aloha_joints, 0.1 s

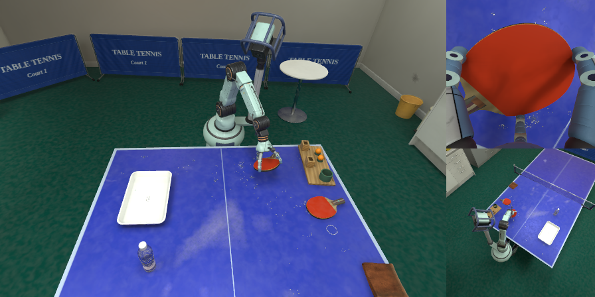R joints -23 8 110 -6 28 123, 469 206 161, 35 17 -92, -7 -98 -21, 142, tips 0 -86 143, 73 42 145, -73 41 145. Torso joints 153. Base. Camera 1513 -143 1178, -76 7 -65, 6 100 3
[-0.406, 0.146, 1.926, -0.108, 0.488, 2.146, 1.00, 0.000, -0.086, 0.143, 0.073, 0.042, 0.145, -0.073, 0.041, 0.145, 0.153, 0.000, 0.000, 0.000]

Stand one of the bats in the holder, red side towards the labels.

[-0.390, 0.094, 1.953, -0.104, 0.413, 2.047, 0.98, 0.000, -0.063, 0.150, 0.044, 0.025, 0.152, -0.043, 0.021, 0.152, 0.153, 0.000, 0.000, 0.000]
